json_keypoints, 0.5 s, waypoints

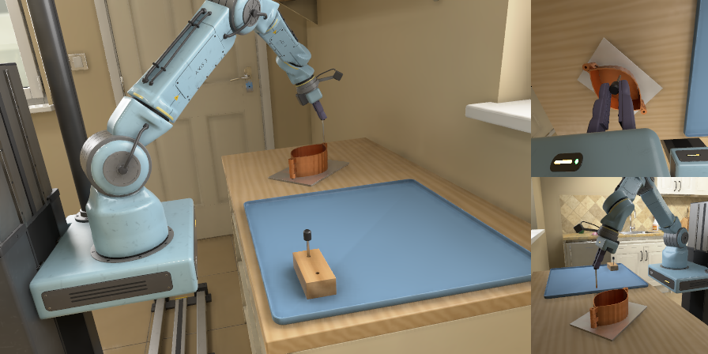R 596 368 183, 41 0 -91, 2 -100 1, 12. Base. Camera 239 -766 406, 14 94 -33, 98 -17 -9
{"arm": {"points": [546.9, 368.3, 291.9, 596.0, 384.5, 182.4, 596.6, 352.5, 182.7]}, "base": [0.0, 0.0, 0.000]}

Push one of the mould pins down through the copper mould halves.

{"arm": {"points": [574.8, 443.2, 274.8, 622.6, 459.9, 165.5, 625.5, 440.1, 165.6]}, "base": [0.0, -0.1, 0.000]}
